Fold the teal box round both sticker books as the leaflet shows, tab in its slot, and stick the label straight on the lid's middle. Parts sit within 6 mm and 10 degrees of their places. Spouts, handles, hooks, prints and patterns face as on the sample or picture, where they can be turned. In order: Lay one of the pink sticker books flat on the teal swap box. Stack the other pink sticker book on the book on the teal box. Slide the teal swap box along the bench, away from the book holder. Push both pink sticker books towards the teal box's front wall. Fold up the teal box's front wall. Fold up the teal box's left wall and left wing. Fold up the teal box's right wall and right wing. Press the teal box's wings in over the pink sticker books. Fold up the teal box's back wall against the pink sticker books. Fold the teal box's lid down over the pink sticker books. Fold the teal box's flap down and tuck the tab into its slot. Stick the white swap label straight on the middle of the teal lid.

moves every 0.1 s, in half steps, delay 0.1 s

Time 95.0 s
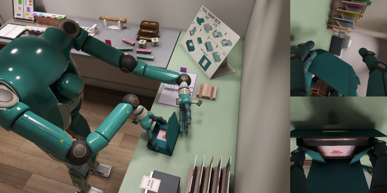C547 R509740412553583484531499595126t500424644i512570647m488566648e431694364 L537721411494525403508404474091t500552650i512443650m488444651e471695491

L491512491504504496500t500493498i500507499m500506499
L491514491501504494500t500497498i500504498m500502498
Rt500522506i500479505m500484503 L491514489501504494500t500514497i500491497m500488496
L491514491503504494500t500514497i500492497m500487495
L491514493503504492500m500486496
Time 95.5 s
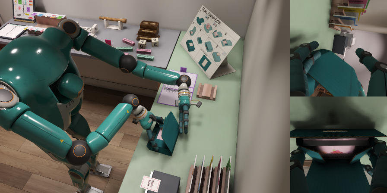C547 R509740412553583484531499595126t500424644i512570647m488566648e431694364 L535722409491528405501404471081t500548648i512449649m488452649e471694490

L491518495501504492500t500500499i500501499m500490496
R501518494500500500500 L491520495501506492500m500490497
L489520495503506492500t500496500i500504500m500496498
R499516494 L489522495503506490500t500494500i500502500m500501500
R499516494500500500500 L488524497501508488500t500491500i500504500m500504500
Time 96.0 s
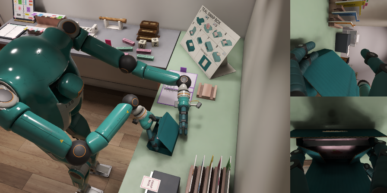C547 R509740412553583484531499595126t500423644i512570647m488566648e431694364 L533723407489532406489405469091t500555646i512445646m488449646e471694489

R500516496500500498500 L485522495498510484500t500485500i500509501m500507501
L483520494498512482500t500486500i500510501m500507500
L481518494500514478500t500489499i500510500m500506499
R500516496500500498500 L479514496497518474500t500510500i500497500m500489500
L480512500495520472500i500494499m500485499
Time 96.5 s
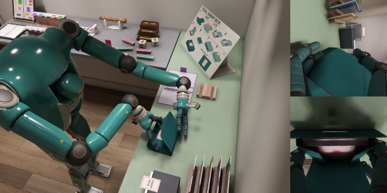C547 R508740412554582483531499595126t500423644i512570648m488566648e431694363 L530725407485535408469410471062t500538645i512456647m488462647e471694489

L482512502495520472500t500505500i500501500m500491500
R498514496500500500500 L484512504495520472500t500505500i500496500m500488499
Rt500521506i500478505 L484510504495520470500i500497500
L484506504493520471500m500492499
L486506503493520471500t500503500m500499500
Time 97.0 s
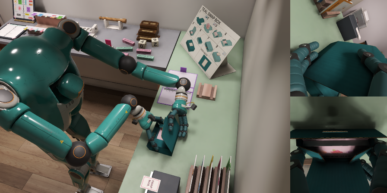C547 R508740412556581483531499595126t500423644i512570648m488566648e431695363 L525727407477537410441421483084t500550646i512451647m488446647e470694488

L488506503493520471500m500504500
L488508501493518471500t500502499m500505500
L488510501493516473500m500504500
L488510501496516476500
L494506501497510486500
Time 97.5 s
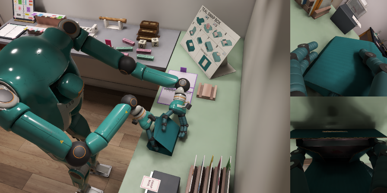C547 R508740412556581483531499595126t500423644i512569648m488566648e431695363 L522728408472538412420440500087t500552645i512450647m488448646e470695489

hold
L500504500
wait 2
Lt500499501
hold
L500504498
hold
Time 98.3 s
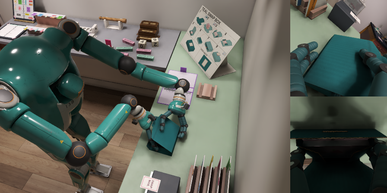C547 R508740412556581483531499595126t500423644i512569648m488566648e431695363 L521729408471538412416445504086t500552646i512450647m488448646e470695488

hold
hold
R500500500500500500500
Rt500520506i500477505
Lt500499499
hold
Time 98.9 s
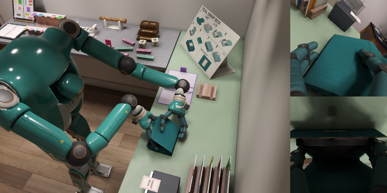C547 R509740412556581483531499595126t500423644i512569648m488565648e431695363 L521729408470538412417445504086t500552646i512450647m488448646e470695488

R500498500
hold
hold
hold
hold
R498504500 Lt500501501
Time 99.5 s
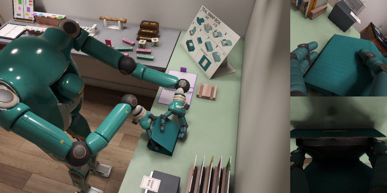C547 R509740412556581483531499595126t500423644i512568648m488565649e431694363 L521729408471538412416445504085t500551645i512450647m488448646e470695488

R496514496
R495516494
L500502500
hold
R495512494
hold
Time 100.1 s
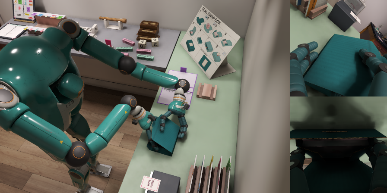C547 R509740412557581483531498595126t500423644i512569648m488565649e430695363 L521729408471538412416445504086t500552646i512450647m488448646e470695488

hold
R495514492500500504500t500510504i500489503m500493502 Lt500500499
R495512492t500501500i500500501m500500501
Rt500499500i500501500m500501500
Rt500497499i500501500m500502500
R496508496t500497499i500501500 Lt500499500
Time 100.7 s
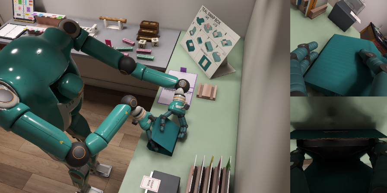C547 R508740412556581483531498595126t500422644i512573647m488568648e430695362 L521729408470538412417445504086t500552645i512450647m488448646e470695488

Rt500498499
Ri500498500
Rt500501500i500497501
Ri500497501m500499501
Ri500497501
Rt500497498i500502499m500507497 Lt500499501
R498502498i500504497m500510495
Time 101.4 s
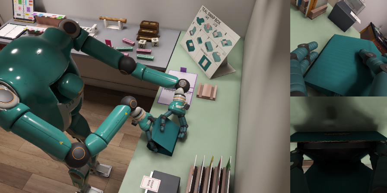C547 R508741411555582483531498595126t500420643i512575646m488571648e430695362 L521729408471538412416445504086t500552645i512450647m488448646e470695488

R498500498t500499499i500505497
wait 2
Ri500501500
Lt500501500
hold
Rt500496498i500503498m500504497
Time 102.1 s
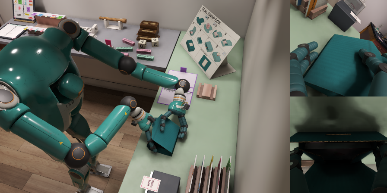C547 R507741411555582483531499595126t500418641i512581643m488580643e430695362 L521729408471538412416445504085t500552646i512450647m488448646e470695488

R500500500 Lt500500499
Ri500503498
hold
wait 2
Rt500496497i500504497m500504497
R500500498
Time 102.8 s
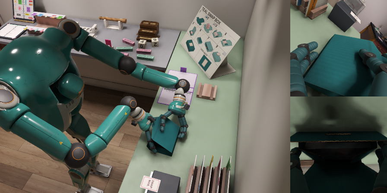C547 R508741411555582483531499595126t500414639i512584641m488584640e430695362 L521729408471538412416445504086t500552645i512450647m488448646e470695488

hold
Rt500499499
Rt500496497i500505497m500504497 Lt500501501
R498500500t500496497i500504497m500504497
hold
hold
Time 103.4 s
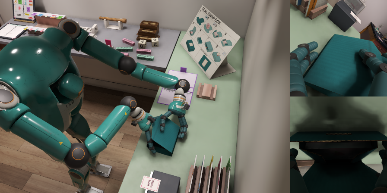C547 R507741411555582483531499595126t500408635i512590636m488590636e430695362 L521729408471538412416445504086t500552646i512450647m488448646e470695488

Ri500501499
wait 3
R482494506 Lt500500499
R465488514t500501501i500499501m500499501 L500500500500500498500
R449484517500496500500 L496502500499504492500
R444482518500490500500t500503502i500497502m500497502 L494506501497510486500t500499500
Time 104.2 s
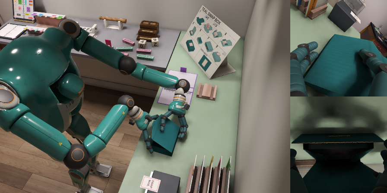C547 R504740412555582483531498595126t500407634i512592635m488592635e429696361 L521729408471538412416446504086t500552645i512450647m488448646e470695488

R453482509502490500500t500505503 L492508501494512482500
R468482501506492501500t500504503i500496503m500497503 L492508501494514481500
R481476496519498504500t500503502i500498501m500498501 L492508501494512481500
R487472493529502507500t500508504i500494503m500493503 L494506499494510482500
R491472491533506511500t500501501i500499500m500498501 L494508501497508486500t500501500
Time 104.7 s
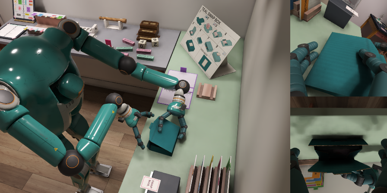C547 R493734414556583492525492597126t500412638i512588638m488588638e425697354 L519731408468539413410460516085t500551645i512450647m488448646e470695488

R495474490535506511500t500504503i500497502m500496503 L496504500497506488500
R495478492535506511500t500499500i500500501m500501501 L498502500497504492500
R495480492535506511500t500502501m500500501 L498504500499504494500
R497480492535506511500t500509504i500495503m500495503 L498502498499504494500
R497480490535506511500t500499500i500499501m500498501 L498502498497502494500
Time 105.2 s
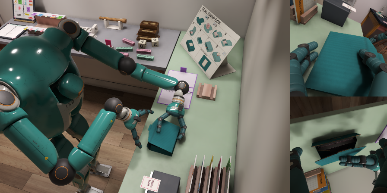C547 R491727413548586517532465588126t500416640i512585639m488585640e418698347 L518732408467539414407469521086t500552645i512450647m488448646e470695487

R497482492535508509500t500502501i500498501m500495502 L498502500497502492500
R497484494535508509500t500498499i500499501m500498501 L498504500497504492500
R497486494535510509500t500502501m500498501 L498504500499504494500
R497486494533510507500t500507503i500495502m500495502 L496502498497504494500
R497490494531512505500t500502502i500496503m500497502 L496504500497504492500
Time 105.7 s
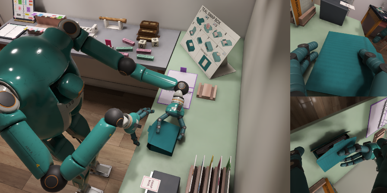C547 R490722411543580541541442570126t500419642i512583641m488580642e411702343 L518733408467540414406476525086t500552645i512450647m488448646e469696488

R500492496528514501500t500501501 L498504500497504490500
R500496500520516496500t500501501i500498502m500499501 L498506498497504488500
R500500504512518495500t500503502i500495503m500497502 L496506498497506488500
R501500506507520493500t500503501i500494502m500497502 L496506498497506488500
R501500506505522491500t500504501i500494502m500497502 L498504498497506488500
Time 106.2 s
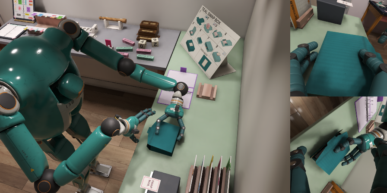C547 R490720411550570551549428550126t500423645i512578645m488577645e404708343 L517734408467540415406485529086t500552645i512450647m488448646e469697488

R501502508503524492500i500495501m500496501 L498504498497504490500
R503502510503526494500t500502500i500494500m500495501 L500504498497504490500
R503500510503530494500t500504500m500495500 L498504500497504492500
R505500510503532492500t500504500i500496500m500495500 L498502500497502494500
R507500509507534491500t500504500m500496500 L500502500t500501501
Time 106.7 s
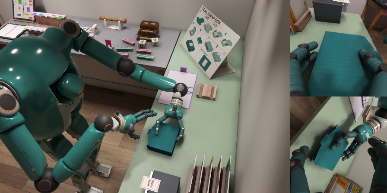C547 R491720412565564540554423534123t500429646i512568647m488570647e399715348 L516735407467541415406494534086t500552645i512450647m488448646e468697488

R509500511509534493500t500502501i500497501m500498501 L500502500500500498500
R511500511510534495500t500508503i500492502m500494502
R513498511509534493500t500503500i500498500m500497500
R517498510509536493500t500502500i500499500m500498500
R519498510511534493500t500498498i500501499m500501499
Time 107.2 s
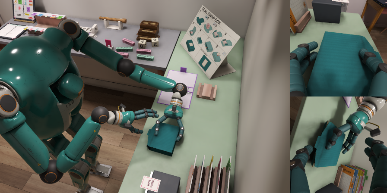C547 R494720415579557522557418510109t500436648i512562648m488563648e397724362 L516735407467541415406496534086t500552646i512450647m488448646e468698488

R517498512510532495500t500501500i500499500m500500499 Lt500500499
R515498509508526495500t500509501i500493501m500493501
R511498505506516495500t500502500i500499500m500500499
R504500502502506498500t500498498i500502499
R500500500t500495498m500503499 Lt500499500
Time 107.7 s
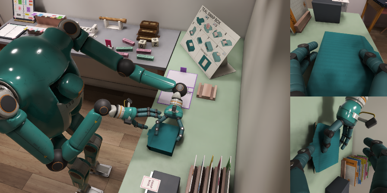C547 R498720416585553505553416489102t500441647i512559648m488560648e397728376 L516735407467541415406496534086t500552645i512450647m488448646e468698488

Ri500503499
R498500500t500499500 L502500500500500500500
R486506501 L502500500503498506500
R474510501500502500500 L502498500505494514500
R476506502 L504494498508490521500
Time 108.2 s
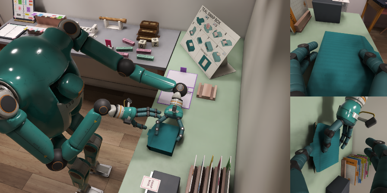C547 R497720417585553505553416489110t500436645i512563647m488563647e396728376 L516735407467541415406494533086t500552645i512450647m488448646e468697488

R486502503 L506490497509486527500
R494500503 L508490499511484529500m500501500
R496502500 L510492501511482531500
R496500500 L512488503511482531500
L512486503511482531500
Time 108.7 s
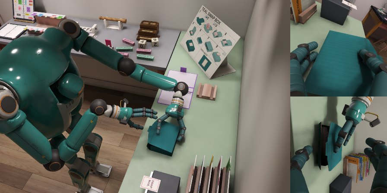C547 R493721417585552504553416488110t500436646i512563647m488563647e393730377 L518733407468541414407468520086t500552645i512450647m488449646e469696487

L512486503509484527500
L510488503506486521500
L506492501505492514500
R500500502 Lm500501501
hold
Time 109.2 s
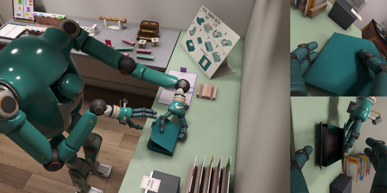C547 R493721417585553504553416488110t500436646i512563647m488563647e393730377 L521730408470541414415447505086t500552645i512450647m488448646e470694487

Lm500502501
Lm500502500
hold
L498500500m500502500
hold
hold
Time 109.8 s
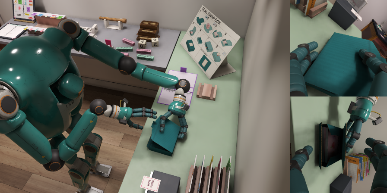C547 R493721417585553504553416488110t500436646i512563647m488563647e393730377 L521730408470541414415447504085t500552645i512450647m488449647e470694487

Lt500501500
Lm500503500
hold
L496500500497502494500
L492504501495508486500
R500500500 L490508501492514479500
R502500498 L490510499491516475500
R504500498 L490510497491518473500m500503500
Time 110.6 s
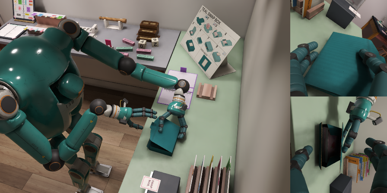C547 R493721417585553504553416488110t500436646i512563647m488563647e393730377 L520731408469541414411456511086t500552645i512450647m488449647e469696488

R506500497 L488512497489518473500
R508500497 L490512499489516471500
R512502495 L492514499489514471500
R516502494 L492512497491514473500
R517502492e513494493 L492512497491512475500
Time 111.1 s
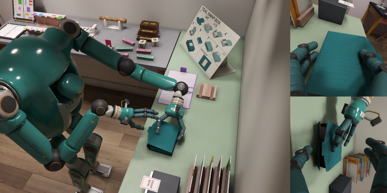C547 R495721416585553504553416488110t500436646i512563647m488563647e394729376 L517734407467540415406482528085t500552645i512450647m488450647e469697487

R516502494e513494493 L496508498494508482500
L498504498497504492500
hold
Lt500500501
L500504500m500502500
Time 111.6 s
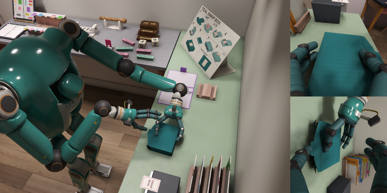C547 R498722415585553504553416488110t500436646i512563647m488563647e396728375 L516735407467541415406496535085t500552645i512450647m488450646e468698487

hold
hold
R514502495501500508500
R527504491501500512500 L498504500500500498500
R523508494499498510500 Lt500500499
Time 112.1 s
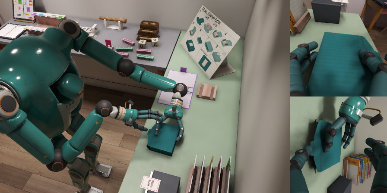C547 R500722415583556504556418488110t500436646i512563647m488563647e397728375 L516735407467540415406496535085t500552646i512450647m488449646e468698487

R512516499 L500504500m500502500
R504522498
R502528498t500503501
R508526497500502496500
R513522493499502492500
